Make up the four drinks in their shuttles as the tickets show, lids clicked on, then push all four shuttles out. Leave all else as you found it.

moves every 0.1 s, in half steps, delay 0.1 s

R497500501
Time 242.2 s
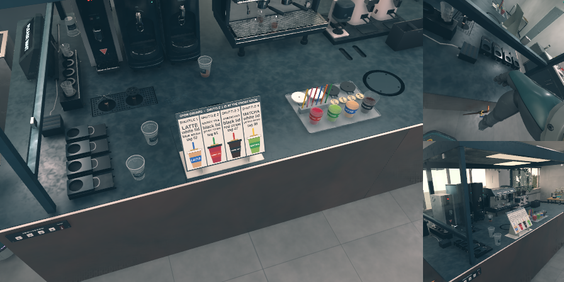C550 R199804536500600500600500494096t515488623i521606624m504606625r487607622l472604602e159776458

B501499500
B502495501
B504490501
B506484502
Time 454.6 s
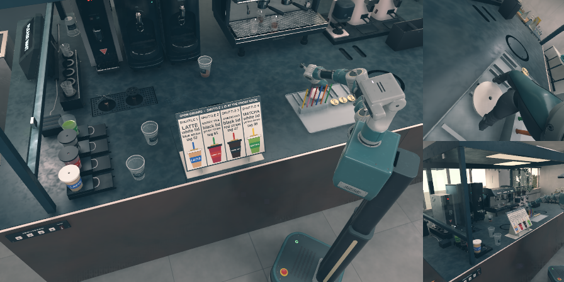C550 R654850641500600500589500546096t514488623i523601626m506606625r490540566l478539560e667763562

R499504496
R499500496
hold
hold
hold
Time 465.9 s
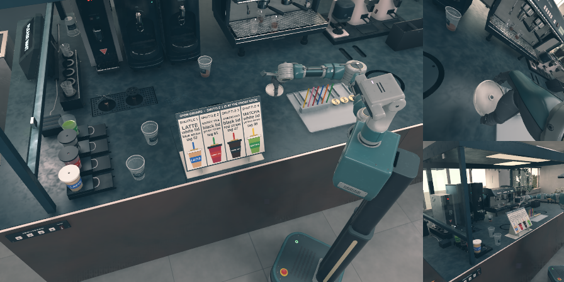C550 R573801588501600500495500600087t515497624i523599625m506599625r490542556l478542551e657754565

R440498454500468500500
R454498463500474500500
R470498477499482502500
R489498488
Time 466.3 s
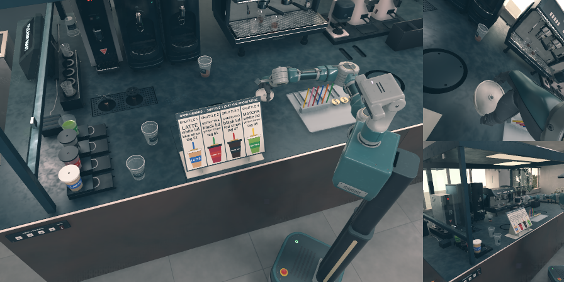C550 R561801580501600500473500596087t515497624i523599625m506599625r490542556l478542551e651755565

R499498496
hold
hold
hold
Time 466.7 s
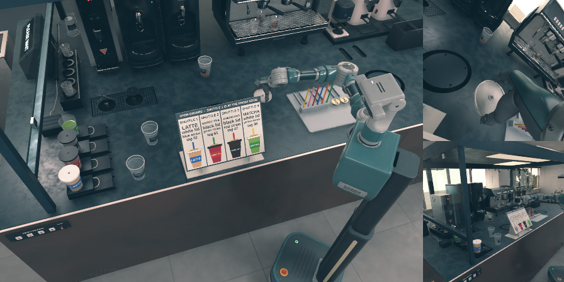C550 R560801580500600500472500596087t515497624i523599625m506599625r490542556l478542551e651755565

B498501497
B493505487
B485510473
R505494493502500501500 B477515459
B471520447
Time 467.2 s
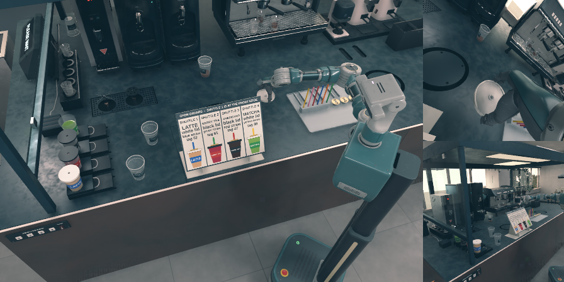C550 R567801580500600499475501597087t515497624i523599625m506599625r490542556l478542551e657755562

R505496493 B466524438
B463526431
B461528428
B461528427
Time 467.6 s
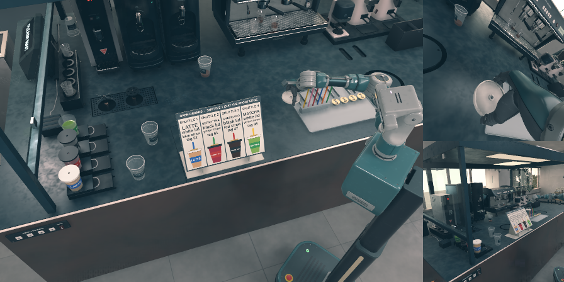C550 R602800575500600500493500600087t515497624i523599625m506599625r490542556l478542551e687755541

B462528428
B464526433
B468523440
B473518451
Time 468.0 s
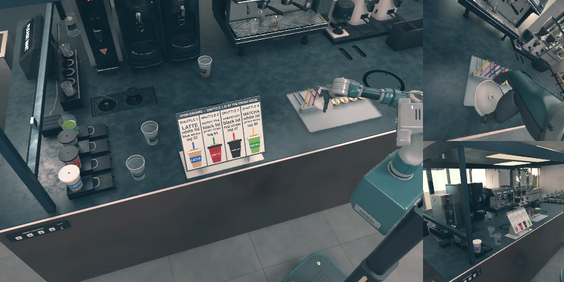C550 R640800562500600500515500599087t515497624i523599625m506599625r490542556l478542551e716755511

B480514462
B487509476
B495504489
hold
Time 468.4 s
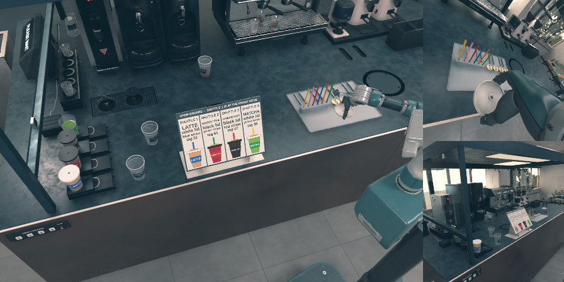C550 R660800551500600500527500596087t515497624i523599625m506599625r490542556l478542551e729755491

hold
hold
hold
hold
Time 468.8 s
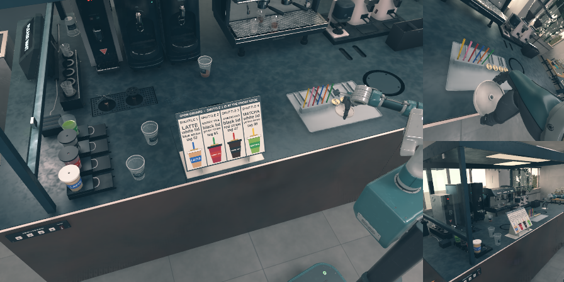C550 R660801552500600500527500596087t515497624i523599625m506599625r490542556l478542551e729755491

hold
hold
hold
hold
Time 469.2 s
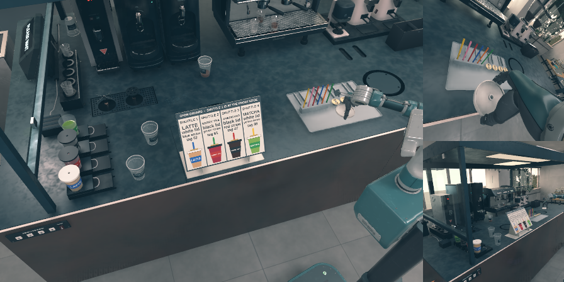C550 R661801551500600500527500596087t515497624i523599625m506599625r490542556l478542551e730755491

R492518493500492500500
R482540490500482500500
R476560485500474500500
R472572484502470501500
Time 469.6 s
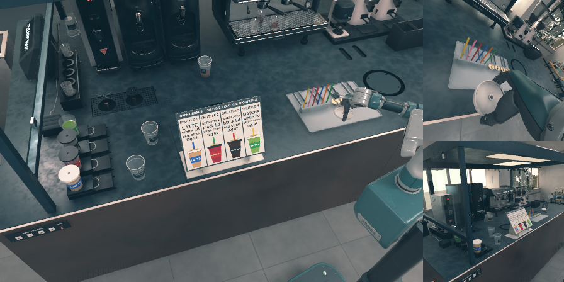C550 R659805550500600500521500598087t515497624i523599625m506599625r490542556l478542551e730757491

R469578485502466501500i500490502r499501499
R467580484500466500500
R472586484500470500500e494524498
R475590487502474501500e492524499
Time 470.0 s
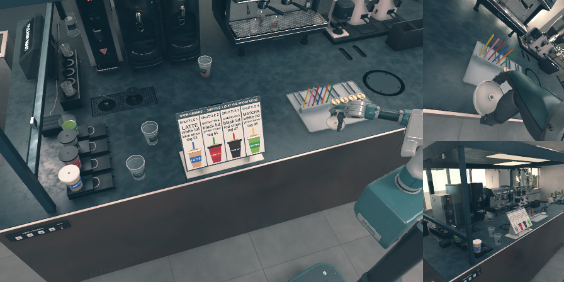C550 R653822548500600500497500600087t515497624i524599625m506599625r490543556l478542551e730762490

R482588490502482501500
R490584492500488500500
R495566496
R499548497
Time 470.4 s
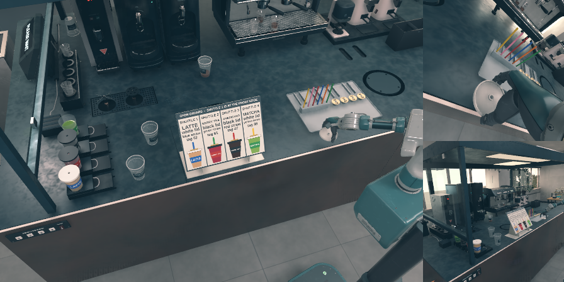C550 R649841546500600500481501598087t515497624i524599625m506599625r489543556l478542551e727768490

R499530497502500501500
R499520496
R499508497
R499502497
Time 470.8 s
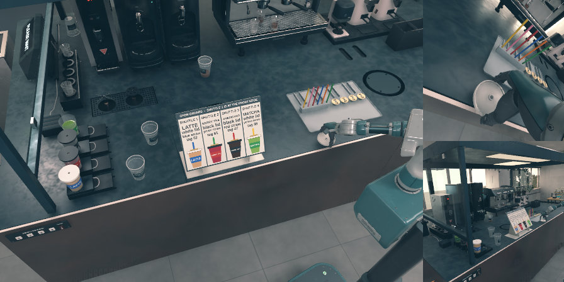C550 R648849546500600500481500598087t515497624i524599625m506599625r489543556l478542551e725772489

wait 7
R501500498
hold
hold
hold
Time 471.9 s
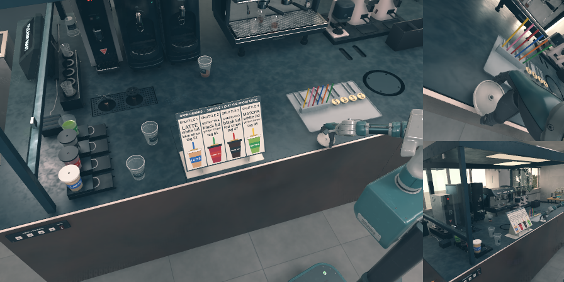C550 R649850546500600500481500598087t515497624i524599625m506599625r489543556l478542551e725772489

R501508485
R503520478
R503526478
R501522484
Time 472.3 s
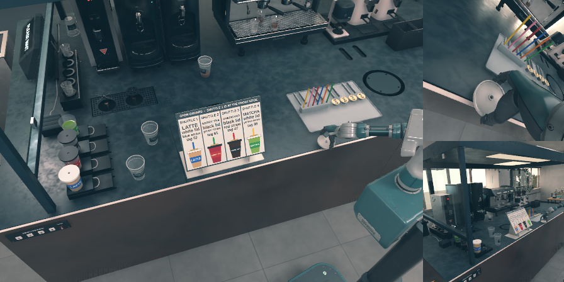C550 R649853543500600500481500598087t515497624i524599625m506599625r489543556l478542551e726773489

R500520489
R499516496
hold
hold
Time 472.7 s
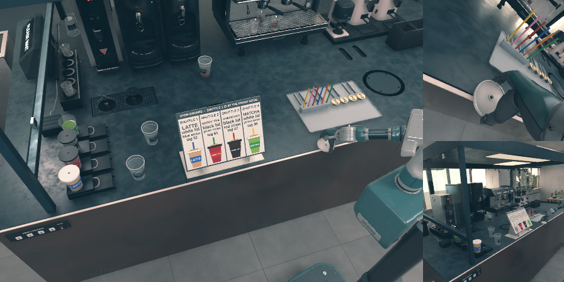C550 R649857542500600500481500598087t515497624i524599625m506599625r489543556l478542551e726775488

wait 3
R499502497
R499506497
hold
hold
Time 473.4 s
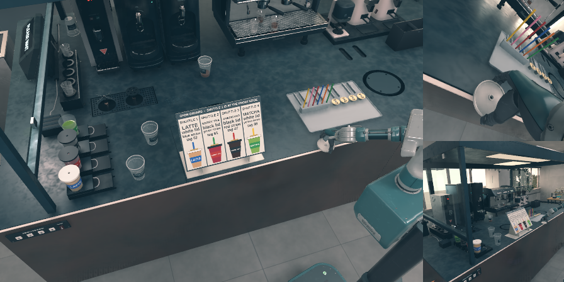C550 R649857542500600501481499598087t515497624i524599625m506599625r489543556l478542551e725776488

hold
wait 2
Rt501510501i499495501m500496501
Rt500501500i500500501m500500501
Rt500499500i500501500m500501500
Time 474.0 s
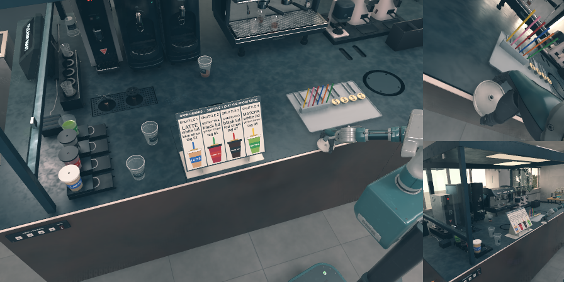C550 R649857542500600501481499598088t515496624i524599625m506599625r489543556l478542551e725776488

Rt500499500i500502500m500502500
Rt500499501i500502500m500503500
Rt500498500i500503499m500504500
Rt500494499i500504499m500509501r500499504l501498502
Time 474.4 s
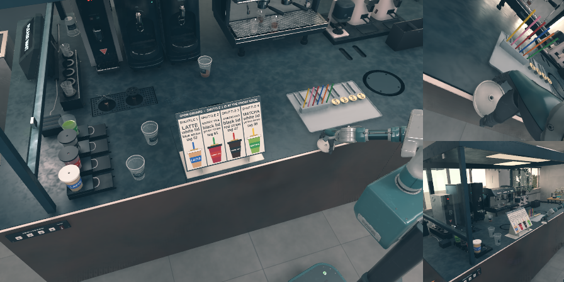C550 R649857542500600501481499598093t515493624i524602625m506600624r489543556l478542551e725776488

Rm500510501r500499503l500499503
Rm501509501r500498507l501498506
Ri500502499m501505500r500499504l500500504
Rl500500502
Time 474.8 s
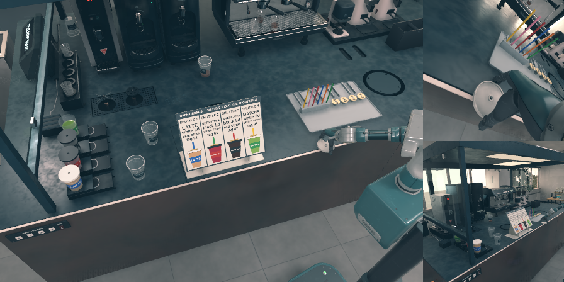C550 R649857542500600501481499598096t515487623i524605625m506609625r490541561l478540555e725776488

Rr500500502l500500502
Rm501500500
R499502496m500499500r500500502
R499500496m500498500r500500502l501500501
hold
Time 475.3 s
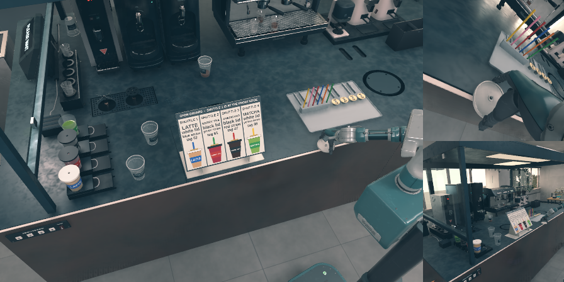C550 R649857542500600501481499598096t515487623i524602626m507610625r490541564l478540558e725776488

R500488494i500505498m500496500r500500502e503488503
R501466490m500496501l500499501e512478502
R501450490e517474500
R502448488i500504498
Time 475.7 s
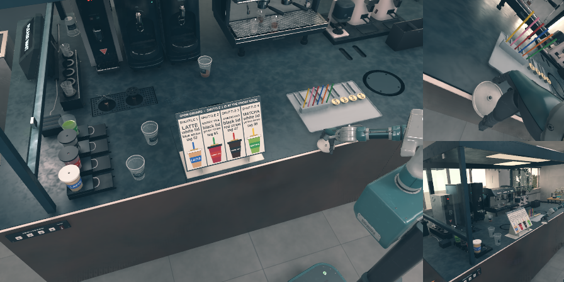C550 R650853541500600500481500598096t515487623i523602625m506607625r490541566l479539559e727772488

R501456490
R501468492
R500482494
hold
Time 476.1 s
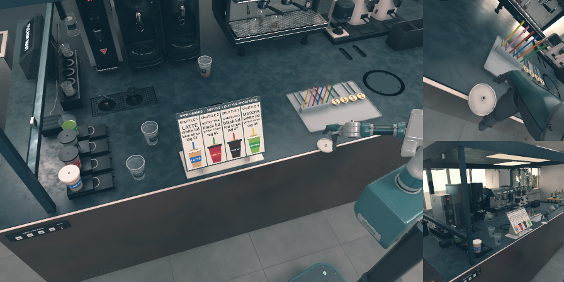C550 R650845539500600500481500598096t515487623i523602625m506606626r490541566l478539559e729770488

R499496497
hold
hold
hold
R501498490508496503500t500506502i500497500m500495500
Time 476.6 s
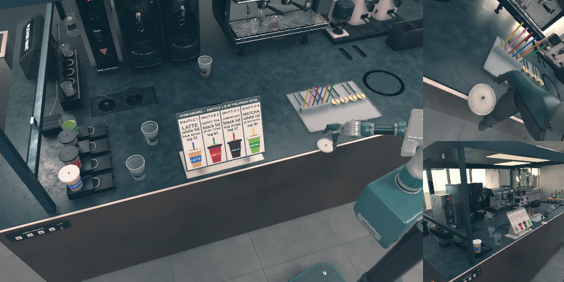C550 R650844539500600500481500598096t515487623i523602625m506606626r490541566l478539559e730769488

R507498481517492506500t500511502i500491500m500489500
R509496474522488510500t500512502i501492500m500489500
R508496471524486510500t500512500m500489500
R508496471526486511500t500509500i500494499m500488500
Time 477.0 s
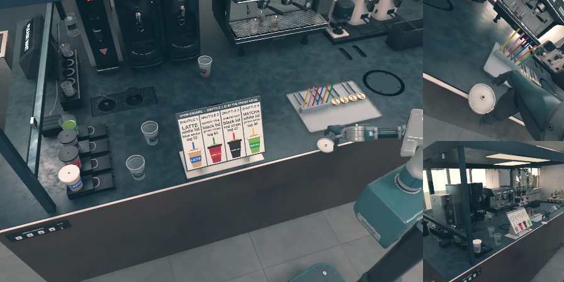C550 R651844537496599510476489596083t515497625i523593627m506597626r490541566l478539559e734769484

R508498471526488509500t500508499i500491499m500488499
R509498469526488509500t500510500i500490500m500488500
R508498471526486511500t500510500i500489500m500488500
R509500474526488511500t500510500i500488500m500488500
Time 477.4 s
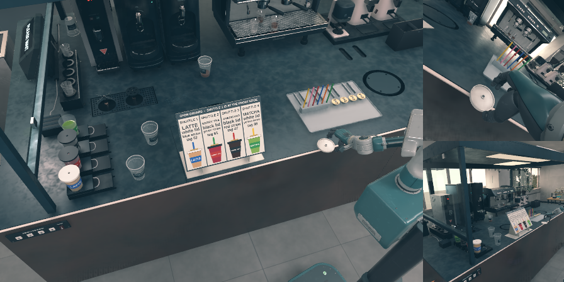C550 R653843531485594530467466588057t515510625i524583626m506581625r490541566l478539559e743770477

R509502474526490509500t500509500i500489500m500495500
R507504475528490510500t500509500i500494500m500495500
R506506477528490510500t500500499i500499500m500498500
R505508479528494510500t501505499i500496499m500494499r500500498l501500499
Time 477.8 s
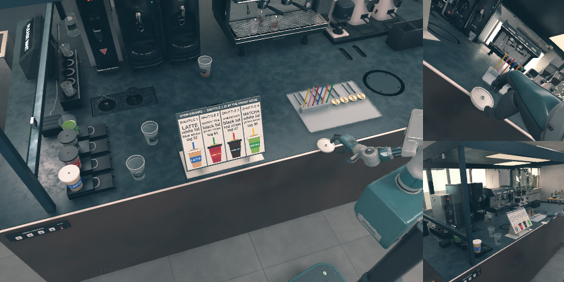C550 R654843526474585546464447577036t515521625i524571626m506572625r490541566l478539559e746772473

R505510479530496511500t501500500i500499500m500499500r501500500l501500500e495520496
R505512480530496511500t501506499i500496499m500498499r500500499e491526497
R503512484530498511500t500500501i500501500m500502500r500500501
R503516484528500512500t500501500
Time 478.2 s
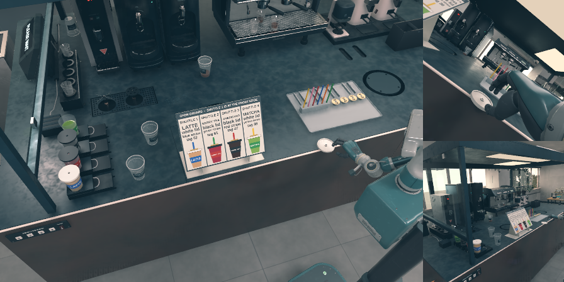C550 R655845523467573561466431564032t515522624i524570625m506569625r490540566l479539559e745776472

R503518486528502512500
R502522488528504510500
R501524490528506510500
R501524492528508512500
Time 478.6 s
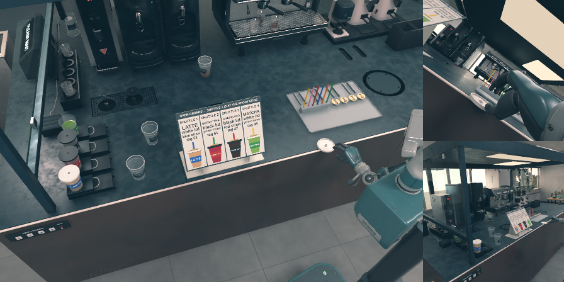C550 R656849521462553576474415546032t516523624i524570625m506570625r490540566l479539559e739788470

R498524493528510512500
R498526495528510512500
R499528496528512512500
R499528497525512513500
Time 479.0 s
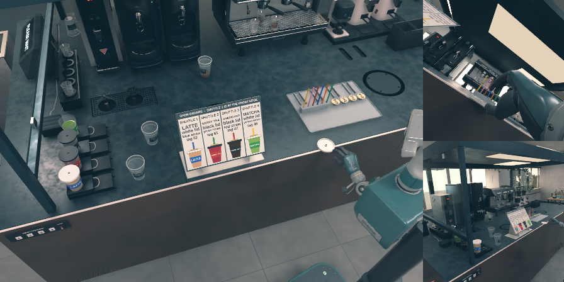C550 R656853520463535586484406531032t516523624i524570625m506570625r490540566l479539559e732798468

R497528497523512512500
R497522497522510510500
R499516497517508506500
R501512498511506504500
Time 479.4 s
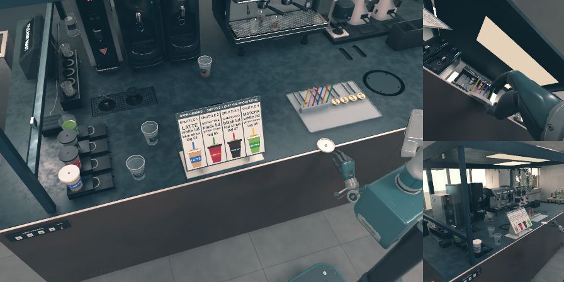C550 R656858521468516593495401515032t516523624i524570625m506570625r490540566l479539559e721810463

R499508497508504503500
hold
hold
hold
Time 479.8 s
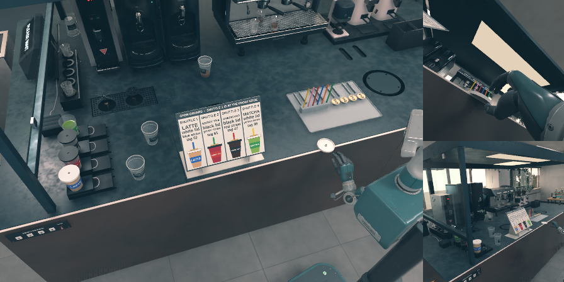C550 R656860521470509595497400508032t516523624i524570625m506570625r490540566l479539559e716813462

hold
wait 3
R494498511
R489498526
R486498535
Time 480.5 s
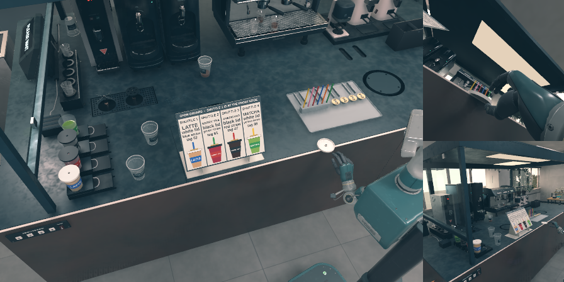C550 R655860523471509595497400509032t516523624i524570625m506570625r490540566l479539559e714813463

R486498535
R489498530
R492498523
R494498517
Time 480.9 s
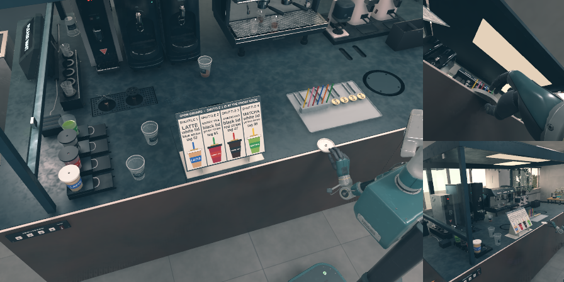C550 R653860530470509595497400509032t516523624i524570625m506570625r490540566l479539559e711814465

R494498513
hold
R498498499
hold
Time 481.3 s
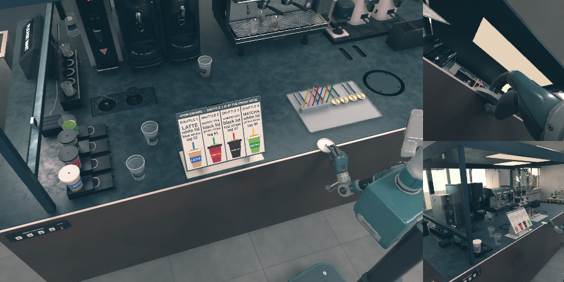C550 R652860533470509595497400509032t516523624i524570625m506570625r490540566l479539559e709814465

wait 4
Rt499504500i500496500m500496500
hold
Rt500504500i500496500
Rt500504500i500496500m500496500
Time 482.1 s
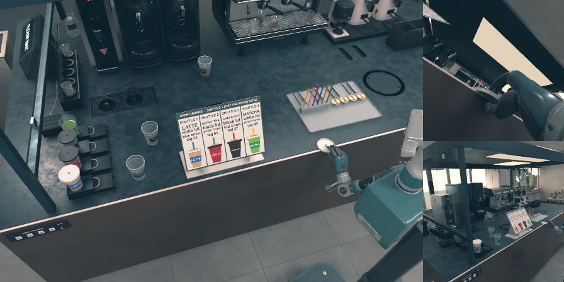C550 R652860533470509595497400509025t515527624i524567625m506567625r490540566l479539559e709814465

Ri500496500m500496500
Rt500503500i500496500
Rt500503500i500496500m500496500
Rt500504500i500496500m500496500
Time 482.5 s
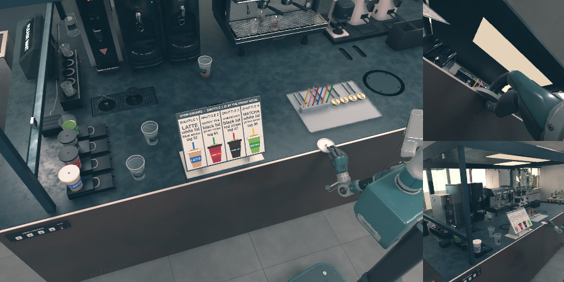C550 R652860533470509595497400509017t515531624i524562625m506562625r490540566l479539559e709814465

Ri500496500m500496500
Rt500504500i500496500m500496500
Rt500504500i500496500m500496500
Rt500504500i500495500m500496500
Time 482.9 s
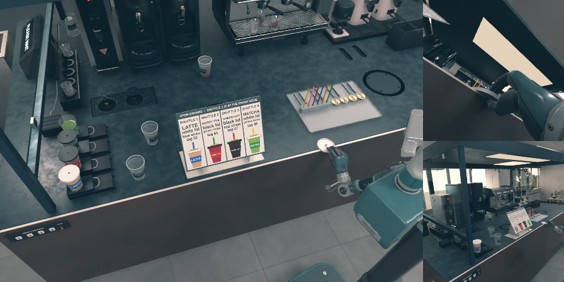C550 R652860533470509595497400509009t515534624i524558625m506558625r490540566l479539559e709814465

Rt500504500i500495500m500496500
Rt500504500i500495500m500496500
Rt500504500i500499500m500496500
Rt500503499i499498499m500499499
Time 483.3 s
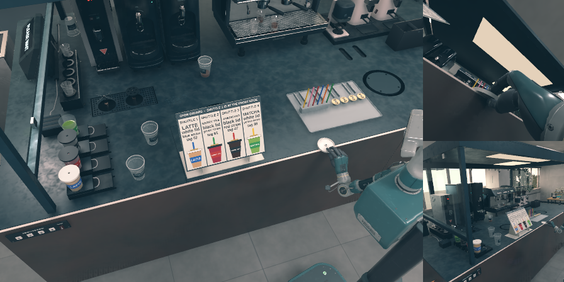C550 R652860533470509595497400509001t515538625i524554626m506554626r490540566l479539559e709814465

Rt501508497i498495498m499497498r500500498l500501498
Rt501513495i498492497m499495497r500500497l500500497
Rt501513495m499494497
Ri498491497m500493497r500500497l501500497
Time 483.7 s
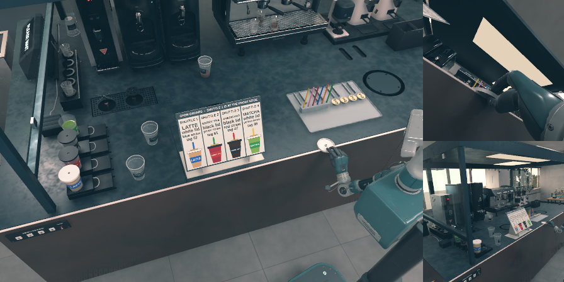C550 R652860533470509595497400509000t515540624i524553626m506554625r490540564l479539557e709814465

Rr500500497
Rl501501498
Rr500500497l500500498
hold
Rr500501497l500500498
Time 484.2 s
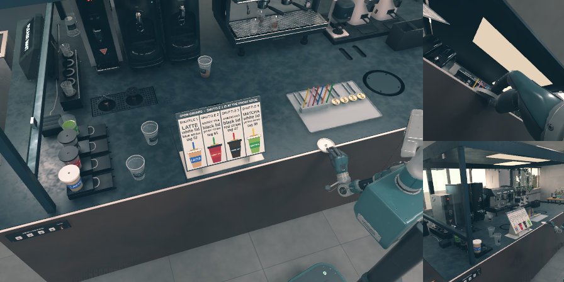C550 R652859533470509595497400509000t515540624i524553626m507553625r490540560l479540554e709814465

R499492497e501494509
R499480497
R500468500501500503500t501513495i498493497r500501498l500501499
R499462502
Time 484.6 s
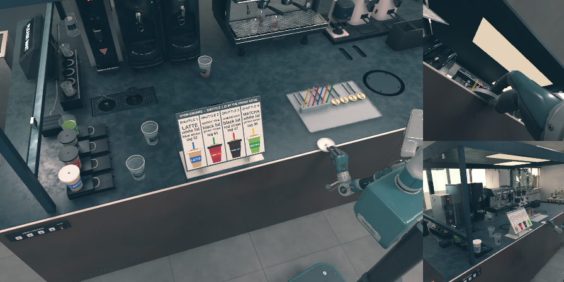C550 R652857533470509595497400509000t515539624i523552626m507553625r490541558l479540552e711812467

R497458509500500500500
R495454520
R494454523i499493497r499501499l500501499
R495458521
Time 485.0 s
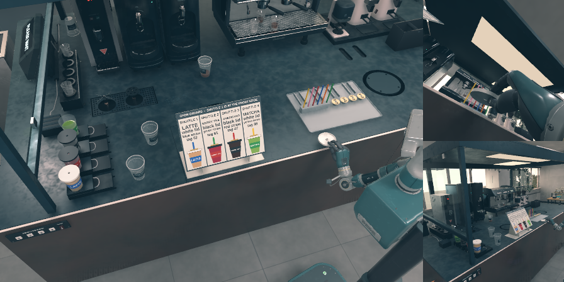C550 R651847537471509595498400509000t515539624i523552625m507553625r490542556l478541551e717806470

R494468517
R496476511
R496486505
hold
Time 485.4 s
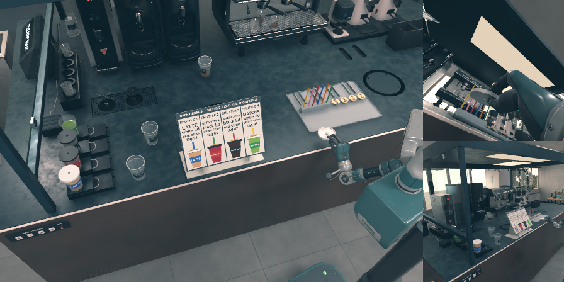C550 R650842540471509595498400509000t515539624i524552625m507553625r490543556l478542551e718804472

hold
hold
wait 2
R501496498503500491500
R500492500507500481500
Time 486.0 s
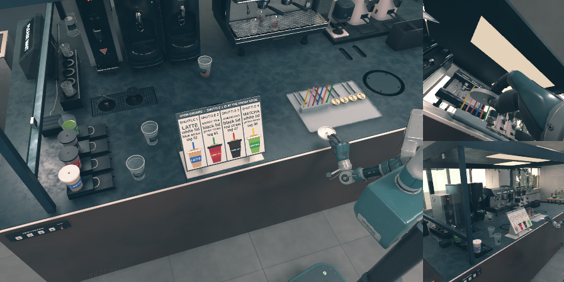C550 R650842540471509595497400509000t515539624i524552625m507553625r490543556l478542551e719804472

R501490503509500475500
R499490502510500472500
R499488504511500470500
R499488504509498469500
